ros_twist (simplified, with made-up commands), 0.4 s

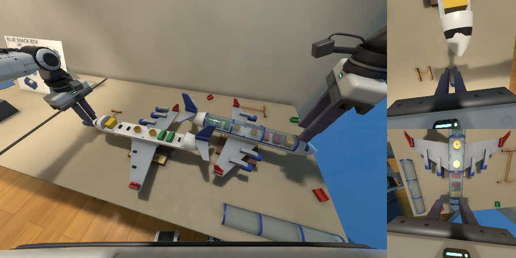R 383 -312 200, 0 0 -100, 87 -50 0, 45. L 544 437 70, 0 0 -100, -97 25 0, 13. Base. Head 0 49. Camera 148 0 474, 66 0 -75, 0 -100 0

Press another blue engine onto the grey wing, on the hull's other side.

right_twist: {linear: {x: 0.000, y: 0.000, z: 0.000}, angular: {x: 0.00, y: 0.00, z: 0.00}}
right_gripper: {position: 0.045}
left_twist: {linear: {x: -0.063, y: -0.091, z: 0.227}, angular: {x: 0.00, y: 0.00, z: 0.00}}
left_gripper: {position: 0.000}
cmd_vel: {linear: {x: 0.000, y: 0.000}, angular: {z: 0.000}}
head: {pan: 0.00, tilt: 0.00}
